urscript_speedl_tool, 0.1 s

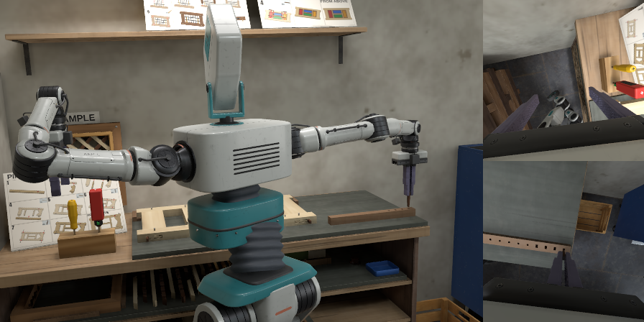R 650 505 1855, 0 100 0, 98 0 22, 7. L -540 314 1359, 0 100 0, -17 0 98, 128. Base. Camera 620, -1 19 98, 100 4 0

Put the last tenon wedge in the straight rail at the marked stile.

speedl(in_tool([-0.052, -0.083, -0.010, 0.00, 0.00, 0.00]), a=5) # right
rq_move(255) # right
speedl(in_tool([0.000, 0.000, 0.000, 0.00, 0.00, 0.00]), a=5) # left
rq_move(0) # left
set_base([0.000, 0.000, 0.00])
